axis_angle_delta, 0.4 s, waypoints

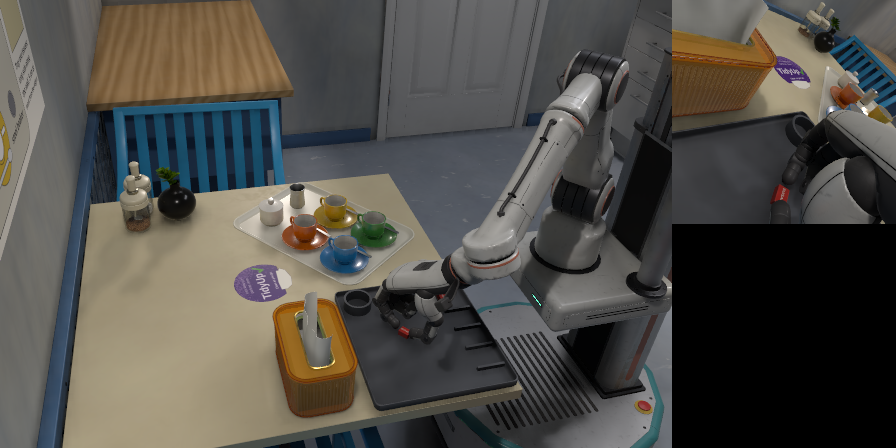R 565 225 758, 1 0 -100, 57 -82 0, 10, tips 24 44 155, 25 89 157, 9 62 105, -14 57 94, -31 55 85. Base. Camera 950 1082 1655, -22 -79 -57, -97 25 3

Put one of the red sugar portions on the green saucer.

position: 0.0 0.0 0.0; gripper: 0.3; thumb: 0.0 0.3 0.0; index: 0.0 -0.5 0.0; middle: 0.0 0.0 0.1; ring: 0.0 0.0 0.1; little: 0.0 0.0 0.0
